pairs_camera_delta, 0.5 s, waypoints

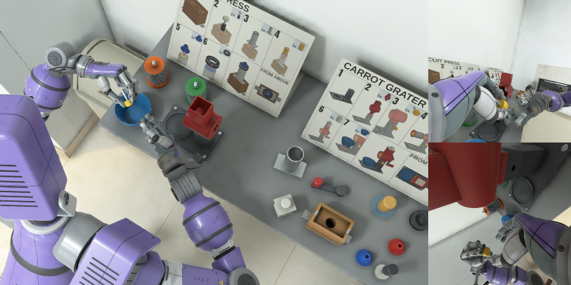R -191 -56 1305, -69 -70 -17, 6 -29 96, 38, tips 15 21 125, 24 73 126, 7 73 126, -10 40 66. L -237 -118 1296, 51 82 26, -85 42 32, 15, tips 15 -30 124, 25 -60 125, 6 -60 125, -10 -43 56. Base. Camera 1369, -1 -34 -94

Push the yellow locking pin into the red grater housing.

R: position x=-3 y=-6 z=+5 rotation rx=-1.4 ry=-4.5 rz=+3.3 grip=+1 thumb thumb_x=+0 thumb_y=+0 thumb_z=+0 index index_x=+0 index_y=+0 index_z=+0 middle middle_x=+0 middle_y=+0 middle_z=+0 ring ring_x=+0 ring_y=+0 ring_z=+0 | L: position x=+0 y=+0 z=+0 grip=-15 thumb thumb_x=+3 thumb_y=-20 thumb_z=-7 index index_x=-3 index_y=+12 index_z=-4 middle middle_x=+0 middle_y=+10 middle_z=-5 ring ring_x=+0 ring_y=+0 ring_z=+0
